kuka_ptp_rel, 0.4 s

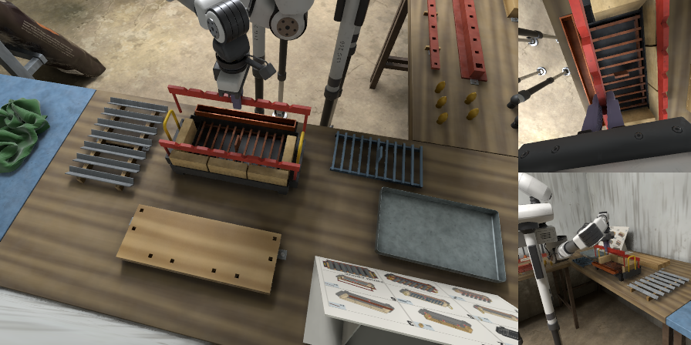R joints 73 109 -65 129 -59 96 -39, 564 -9 180, 0 0 -100, 98 19 0, 9. Torso joints 514. Base. Camera 1013 267 770, -42 -22 -88, -41 91 -3

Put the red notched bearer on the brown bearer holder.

PTP_REL {A1 -4.57, A2 4.66, A3 2.23, A4 -11.64, A5 3.38, A6 4.93, A7 -3.67}
GRIP(0.0)
